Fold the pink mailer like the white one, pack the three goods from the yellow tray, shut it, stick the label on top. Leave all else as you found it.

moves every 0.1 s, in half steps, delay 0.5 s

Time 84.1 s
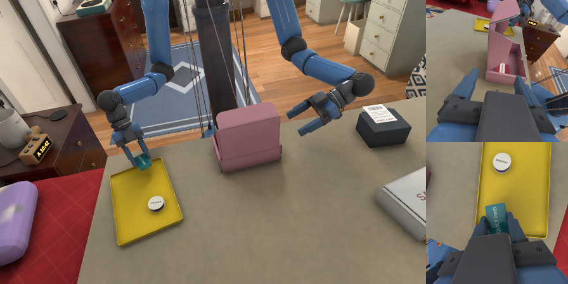C542 R412658414529585456417500444044e424624512 L542643423411542484481498598082e559615505

R595484526500522497500
R596486524498518499500
R598488521501514498500
R599492519501510498500
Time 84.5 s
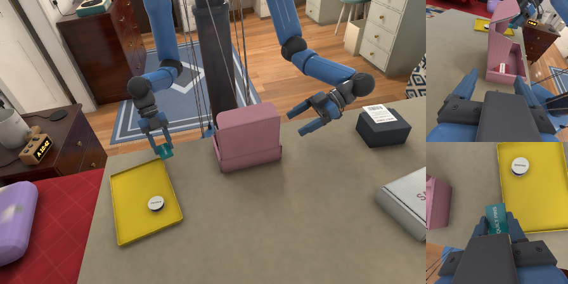C542 R433653420521585452408499460044e431626524 L542643423411542484481498598082e559615505

R600496517
R599500516
R591508511501500498500
R578518504
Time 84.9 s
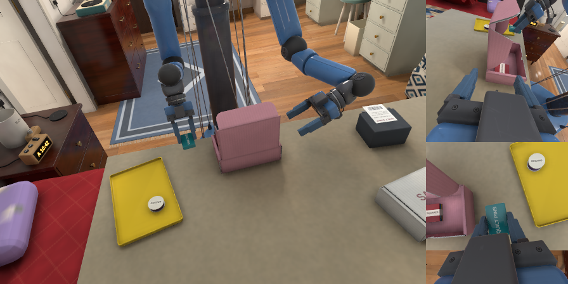C542 R457649426511585448403499478044e433626529 L542643423411542484481498598082e559615505

R559534490
R539548479
R524560470
R510566468
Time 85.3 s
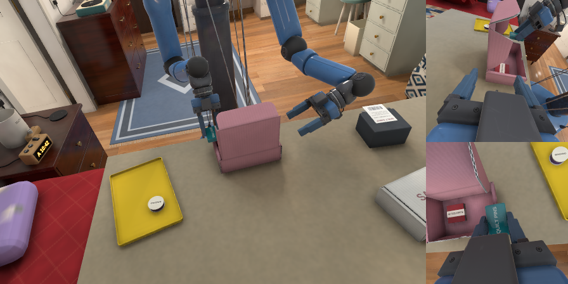C542 R479649430510585448402500481044e436626525 L542643423411542484481498598082e559615505

R504556473
R500542486500500500510
R499524494
R500510497
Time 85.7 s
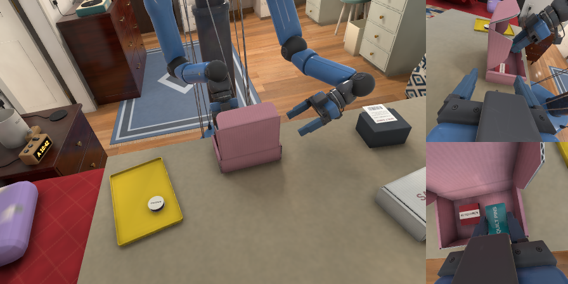C542 R490656428510585448402500481044e439626521 L542643423411542484481498598082e559615505

hold
hold
hold
hold
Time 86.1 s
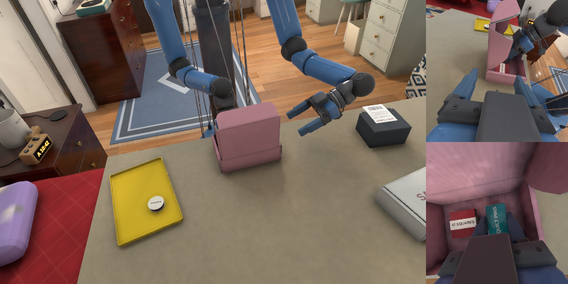C542 R492669422510585449402500481044e441625518 L542643423411542484481498598082e559615505

hold
R494456515
R486414530
R476406534
R464418531
R439444513
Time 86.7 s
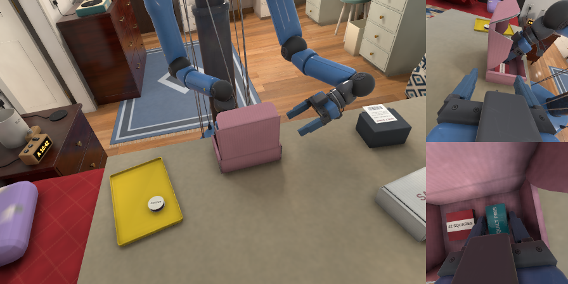C542 R492670422510585448402500481054e441625518 L542643423411542484481498598082e559615505

R414470497500500500500
R403484485
R400492478500500500516
R404498466
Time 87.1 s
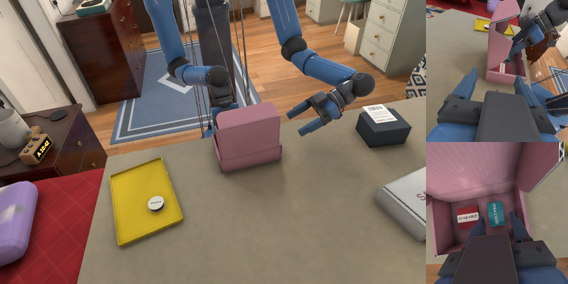C542 R489656427510585448402500481054e439626521 L542643423411542484481498598082e559615505

R410504453
R420508440
R425510429
R430514423
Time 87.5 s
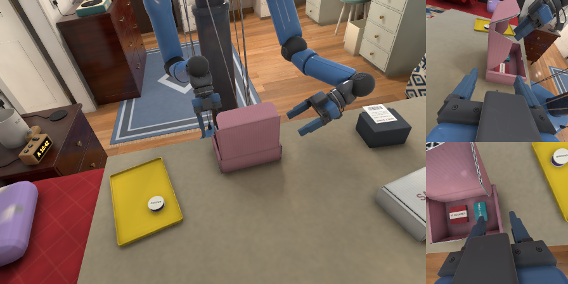C542 R472647427511585448402501481054e435626525 L542643423411542484481498598082e559615505

R431516421
R431514421
R432514420
R433516418
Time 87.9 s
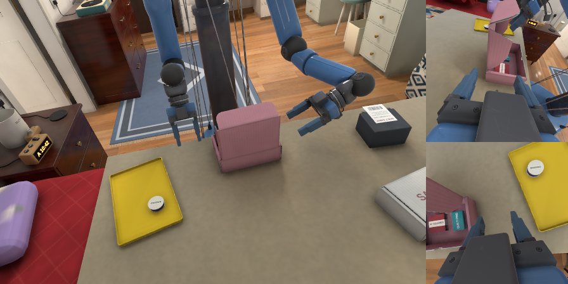C542 R450648415511585449402501480070e434625518 L542643423411542483481499598082e559615505

R436514425
R461506455
hold
R503498500
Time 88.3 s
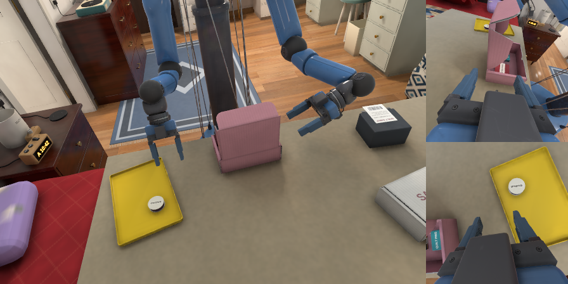C542 R436651400511585449402501481070e432623507 L542643423411542483481498598082e559615505

R503498502499500502500
R501504498499500502503
R503522482
R503540468
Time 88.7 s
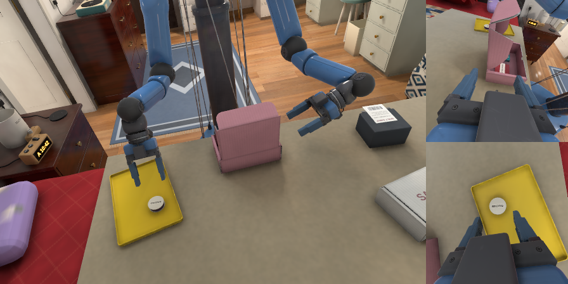C542 R423654384511585449402501481070e427618493 L542643423411542484481498598082e559615505

R504548463499502502500
R506548465
R506546475
R503540485
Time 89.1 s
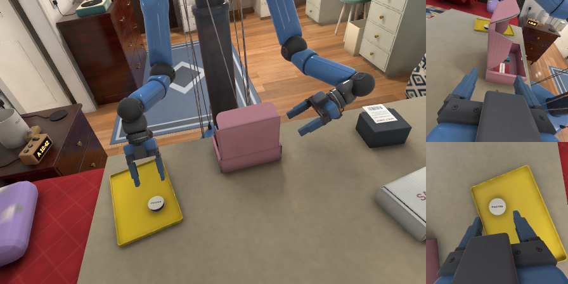C542 R424655384510585448402500481070e427617492 L542643423411542484481499598082e559615505

R502524494
hold
hold
R500498503500500500473
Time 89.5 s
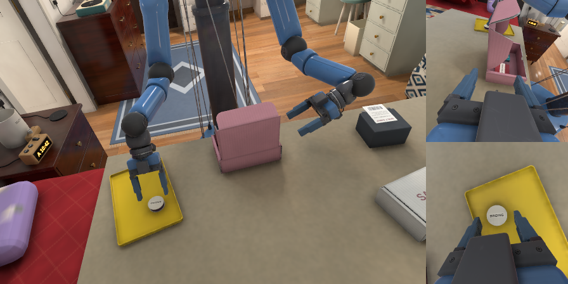C542 R425666376509585448402499481073e428614486 L542643423411542484481498598082e559615505

R499500502
hold
hold
R500500500
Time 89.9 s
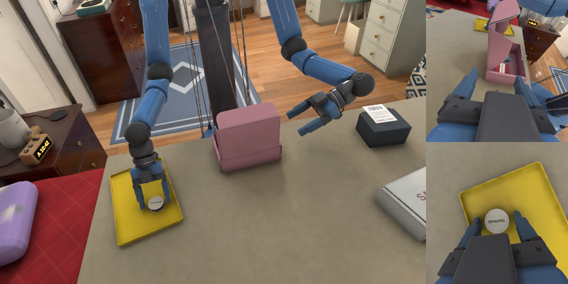C542 R425670375509585448402499481073e428613485 L542643423411542484481498598082e559615505

hold
hold
hold
R506464516
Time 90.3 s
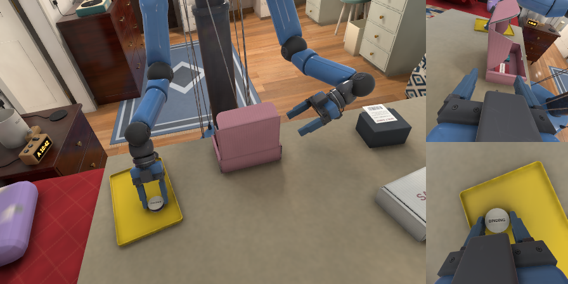C542 R425670375509585448402499481050e428614485 L542643423411542484481498598082e559615505

R513432536
R530438558
R545458574
R553472584
R556478587
R558480588
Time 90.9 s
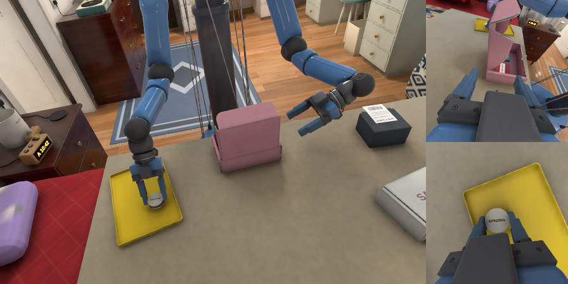C542 R426663379509585448402499481050e428616489 L542643423411542484481498598082e559615505

R559480589
R559480589
R563480584
R569484576
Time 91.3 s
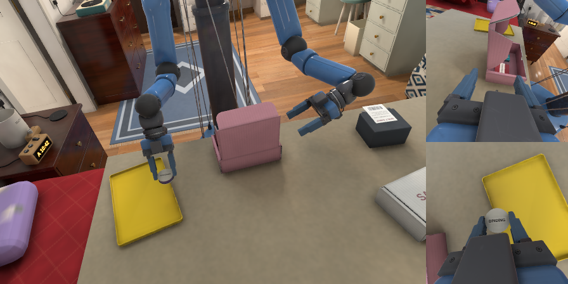C542 R437656396509585447402499482050e432623505 L542643423411542484481498598082e559615505

R573486567
R582490554
R590494542
R597496532
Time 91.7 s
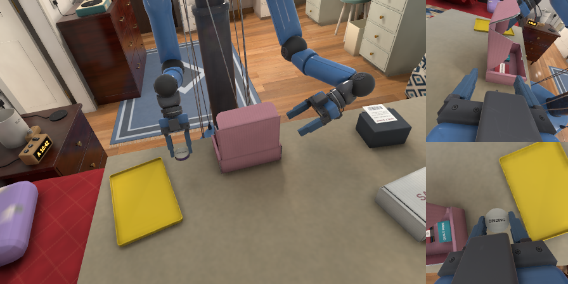C542 R451651415509585447402499482050e434626522 L542643423411542484481498598082e559615505

R603498524
R607500519
R605502518
R603502514
